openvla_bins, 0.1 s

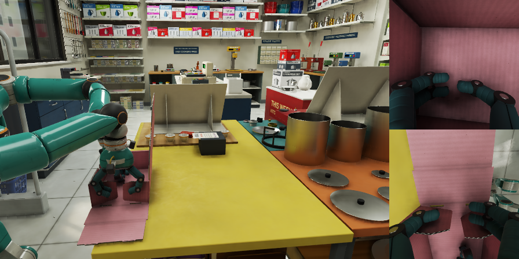R -217 188 736, -2 95 30, -99 2 -13, 48, tips 0 -33 129, 12 32 131, -12 32 131. L -255 177 921, 25 89 38, 13 36 -92, 12, tips 0 13 125, 12 -16 130, -12 -15 126. Base. Camera 1254, 0 -96 -29

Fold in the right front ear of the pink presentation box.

124 125 137 128 128 128 96 128 128 128 128 128 128 128 128 128 128 128 128 128 128 128 35 128 128 128 128 128 128 128 128 128 128 128 128
